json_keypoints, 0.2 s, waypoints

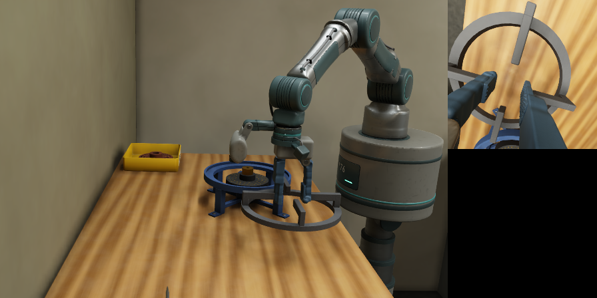R 596 447 119, 2 0 -100, 98 -19 1, 48. Camera 1029 1441 522, -27 -93 -26, -96 27 4
{"arm": {"points": [594.3, 446.9, 238.6, 563.0, 453.7, 118.1, 629.3, 440.7, 119.1]}}

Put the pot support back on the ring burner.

{"arm": {"points": [597.6, 402.7, 282.1, 561.5, 410.3, 161.8, 635.9, 395.8, 162.4]}}
